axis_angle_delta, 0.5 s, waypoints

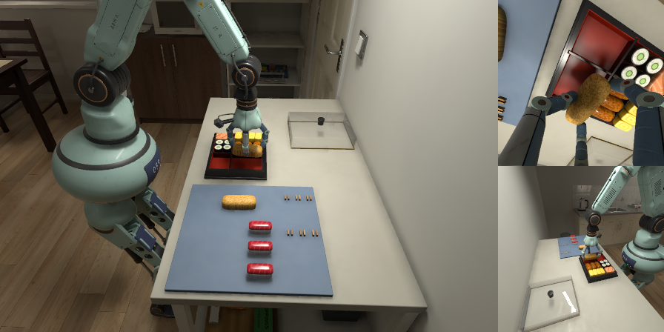R 393 -31 79, 0 0 -100, 5 100 0, 68, tips 0 -14 147, 49 29 147, -48 29 147. Base. Camera 424 -834 641, -2 79 -62, 100 3 0

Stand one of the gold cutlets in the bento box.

position: -0.2 0.5 -0.4; rotation: -0.03 -0.02 1.00 4.7; gripper: 5.4; thumb: 0.0 0.3 -0.1; index: -0.3 -0.2 0.0; middle: 0.3 -0.2 0.0
base: 0.0 0.0 0.0
